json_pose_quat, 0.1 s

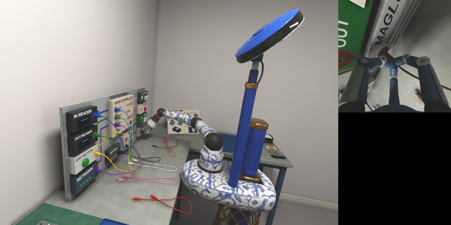R 643 -394 86, 57 -1 -82, -82 2 -57, 0, tips 0 -7 130, 9 2 134, -8 2 134. Base. Camera 137 1055 663, 19 -95 -24, -97 -22 8
{"arm": {"position": [0.643, -0.394, 0.086], "rotation": [0.212, -0.667, 0.682, -0.212], "gripper": 0.000, "thumb": [0.000, -0.007, 0.130], "index": [0.009, 0.002, 0.134], "middle": [-0.008, 0.002, 0.134]}, "base": [0.000, 0.000, 0.000]}

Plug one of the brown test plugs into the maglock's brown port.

{"arm": {"position": [0.652, -0.395, 0.087], "rotation": [0.212, -0.667, 0.681, -0.213], "gripper": 0.012, "thumb": [0.000, 0.004, 0.121], "index": [-0.016, -0.009, 0.110], "middle": [0.017, -0.009, 0.110]}}
